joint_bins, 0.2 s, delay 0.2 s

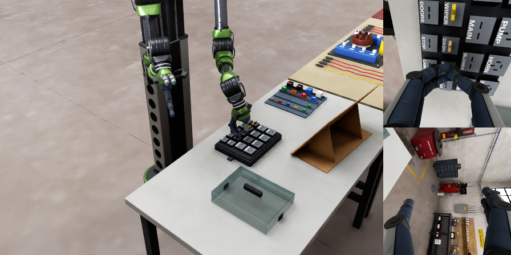R joints 31 -1 141 0 -100 0, 504 -469 1258, 85 -49 -17, 15 -8 99, 126, tips 0 -75 146, 12 74 147, -12 74 147. L joints -41 17 75 -25 -68 -129, 500 -95 900, -10 -2 -99, 99 9 -10, 0, tips 0 6 144, 12 -4 143, -12 -4 143. Torso joints 763. Base. Camera 1425 -1189 1966, -61 54 -58, 68 73 -4

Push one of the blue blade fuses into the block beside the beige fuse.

128 128 128 128 128 128 255 128 128 128 128 128 128 128 128 128 135 121 150 127 112 130 29 128 134 129 128 122 130 128 123 130 128 128 128 128
